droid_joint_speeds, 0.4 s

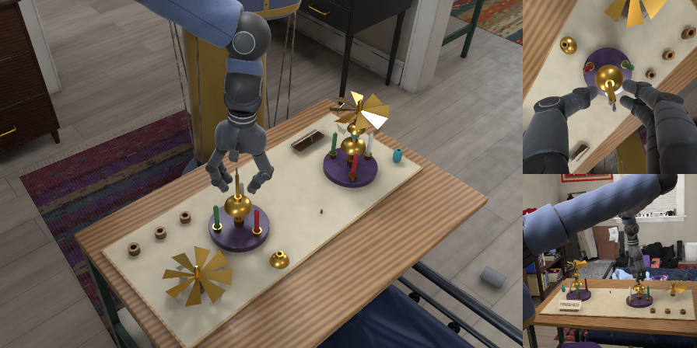R joints 110 33 -125 99 -68 12 -84, 791 -226 962, 1 -7 -100, -54 -84 5, 38, tips 0 -32 177, 15 30 178, -15 29 178. Torso joints 723. Base. Camera 1609 -455 1800, -68 24 -69, 33 95 0

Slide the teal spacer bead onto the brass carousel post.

[0.24, -0.01, 0.04, 0.01, -0.14, 0.23, -0.05, 0.72, 0.000, 0.000, 0.000, 0.000, 0.000, 0.000, 0.000, 0.003, -0.001, -0.004, 0.000, 0.000, 0.000]
